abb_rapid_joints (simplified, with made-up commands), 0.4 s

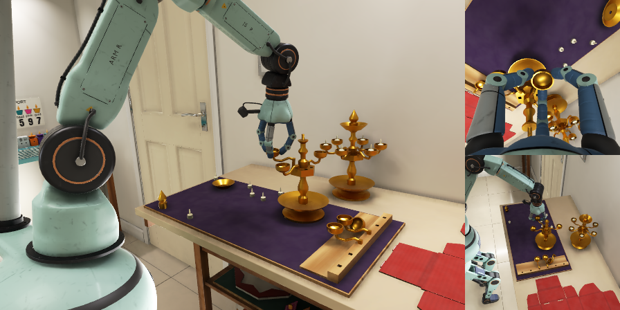R joints 21 15 101 16 55 -46, 450 -131 202, 9 15 -99, 96 25 12, 32, tips 0 -24 146, 21 12 145, -21 12 145. Torso joints 245. Base. Camera -299 -571 418, 76 60 -25, 60 -79 -6
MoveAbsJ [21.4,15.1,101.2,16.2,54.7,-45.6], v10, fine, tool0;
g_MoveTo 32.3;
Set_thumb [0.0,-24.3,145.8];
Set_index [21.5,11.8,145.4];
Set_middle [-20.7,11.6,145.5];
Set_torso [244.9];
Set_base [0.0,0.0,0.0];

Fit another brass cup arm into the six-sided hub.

MoveAbsJ [18.1,17.3,97.8,8.5,57.4,-37.5], v80, fine, tool0;
g_MoveTo 17.4;
Set_thumb [0.0,-14.1,141.7];
Set_index [7.2,4.2,138.6];
Set_middle [-8.0,4.5,139.5];
Set_base [0.1,0.0,0.0];
